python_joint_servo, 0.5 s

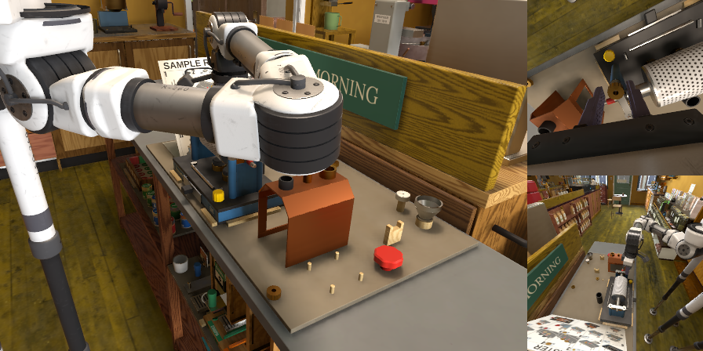R joints 42 90 -79 140 -82 98 -87, 514 144 176, 1 0 -100, -10 100 0, 34. Torso joints 663. Base. Camera 395 -601 494, 22 86 -46, 97 -24 2
arm.servo_j([0.729, 1.564, -1.378, 2.440, -1.433, 1.702, -1.521])
arm.gripper.move(0.034)
torso.move(0.663)
base.move(0.000, 0.000, 0.000)

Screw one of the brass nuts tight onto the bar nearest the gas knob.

arm.servo_j([0.722, 1.540, -1.372, 2.440, -1.443, 1.726, -2.709])
torso.move(0.664)
